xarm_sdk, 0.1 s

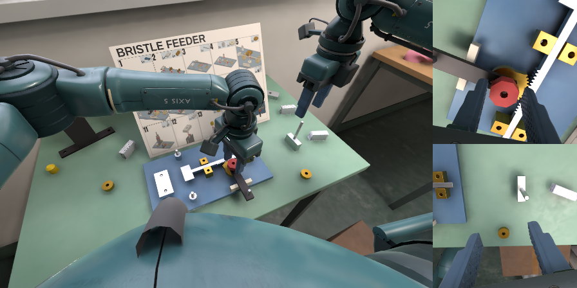R 398 -300 982, 0 -1 -100, 39 -92 0, 52. L 363 -116 860, 0 0 -100, 93 36 0, 39. Base. Head -12 50. Camera 105 -16 1258, 63 -13 -77, -21 -98 0
right.set_servo_cartesian([398.2, -299.5, 981.6, 179.7, 0.3, 23.2])
right.set_gripper_position(404)
left.set_servo_cartesian([363.0, -116.5, 860.3, -180.0, -0.3, 111.3])
left.set_gripper_position(299)
base.move(0.0, 0.0, 0.0)
head.move(-12.1, 49.9)

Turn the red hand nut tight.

right.set_servo_cartesian([398.1, -299.4, 981.7, 179.7, 0.3, 23.2])
left.set_servo_cartesian([363.0, -116.5, 860.3, -180.0, -0.3, 113.3])
base.move(-0.3, 0.0, 0.0)
